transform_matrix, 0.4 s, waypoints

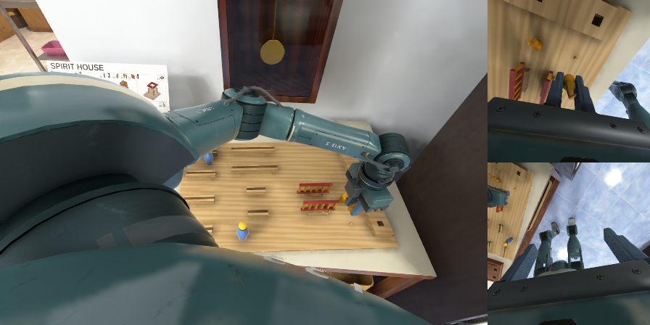R 382 -166 454, 0 0 -100, 0 -100 0, 110. L 506 106 92, 1 0 -100, -55 -84 -1, 18. Base. Head 49 49. Camera 81 59 628, 44 50 -75, 75 -66 0
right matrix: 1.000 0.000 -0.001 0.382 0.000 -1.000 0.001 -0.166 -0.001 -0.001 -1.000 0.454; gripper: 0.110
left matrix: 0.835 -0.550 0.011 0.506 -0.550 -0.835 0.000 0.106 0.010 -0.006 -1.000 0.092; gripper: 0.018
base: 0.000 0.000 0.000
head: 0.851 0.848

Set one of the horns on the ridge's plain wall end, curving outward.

right matrix: 1.000 0.000 0.000 0.382 0.000 -1.000 0.000 -0.166 0.000 0.000 -1.000 0.455
left matrix: 0.960 -0.281 0.002 0.438 -0.281 -0.960 0.003 0.226 0.001 -0.004 -1.000 0.152; gripper: 0.000
